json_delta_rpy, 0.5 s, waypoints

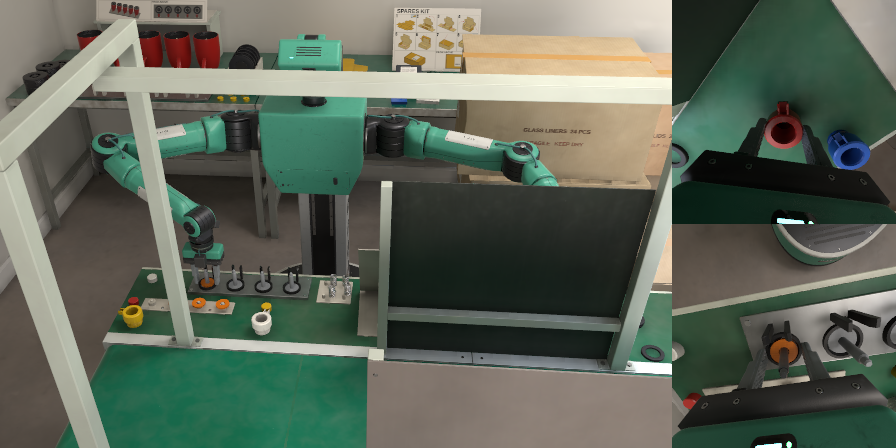R 469 -282 32, 1 -1 -100, 0 100 -1, 50. L 547 749 43, 0 0 -100, -82 -57 0, 52. Base. Camera 1988 273 1293, -82 -9 -56, -10 100 -2

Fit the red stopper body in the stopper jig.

{"right": {"position": {"x": 2.4, "y": -1.9, "z": 16.4}}, "left": {"position": {"x": -0.2, "y": -0.1, "z": -0.5}, "grip": 0.38}}
